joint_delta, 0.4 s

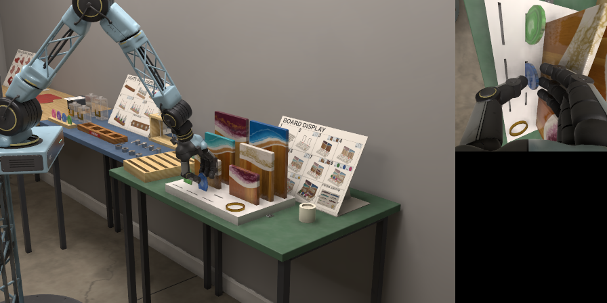R joints 20 35 15 119 36 14 -77, 704 1 93, 30 25 -92, 77 51 39, 19, tips 0 -19 175, 30 25 178, 0 24 179, -30 26 178. Torso joints 528. Base. Camera 595 -2060 812, 10 95 -29, 99 -10 0

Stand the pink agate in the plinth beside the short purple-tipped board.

R482452483514490531529502t500497501i500497500m500498500r500496500 B500500500
